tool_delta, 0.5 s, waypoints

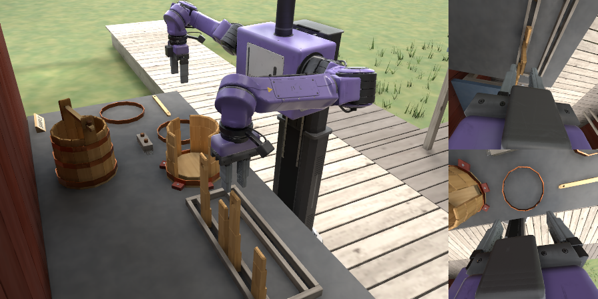R -162 542 1416, 0 100 0, -43 0 90, 94. L 29 525 713, 0 100 1, 88 0 48, 30. Base. Camera 1595, 1 52 85, 100 -1 0

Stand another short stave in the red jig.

R500499500501499500500 L384494549500499505500 B500500500
